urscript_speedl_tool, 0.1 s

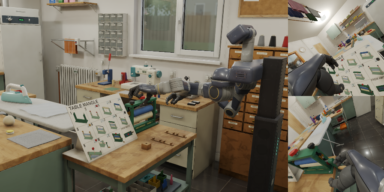R 204 497 2010, -50 47 -72, -74 20 64, 43, tips 15 17 124, 23 76 125, 7 76 125, -10 40 66, -22 39 60. L -31 363 1486, -56 81 17, 78 58 -23, 54, tips 15 -12 124, 24 -81 125, 6 -81 125, -9 -40 66, -22 -39 59. Base. Camera 644, 1 22 98, 100 -3 0

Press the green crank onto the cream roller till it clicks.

speedl(in_tool([0.048, -0.086, -0.042, -0.63, -0.45, -0.08]), a=5) # right
rq_move(139) # right
set_thumb([0.000, 0.000, 0.000]) # right
set_index([0.000, 0.000, 0.000]) # right
set_middle([0.000, 0.000, 0.000]) # right
set_ring([0.000, 0.000, 0.000]) # right
set_little([0.000, 0.000, 0.000]) # right
speedl(in_tool([0.000, 0.000, 0.000, 0.00, 0.00, 0.00]), a=5) # left
rq_move(111) # left
set_thumb([0.000, 0.000, 0.000]) # left
set_index([0.000, 0.000, 0.000]) # left
set_middle([0.000, 0.000, 0.000]) # left
set_ring([0.000, 0.000, 0.000]) # left
set_little([0.000, 0.000, 0.000]) # left
set_base([0.000, 0.000, 0.00])
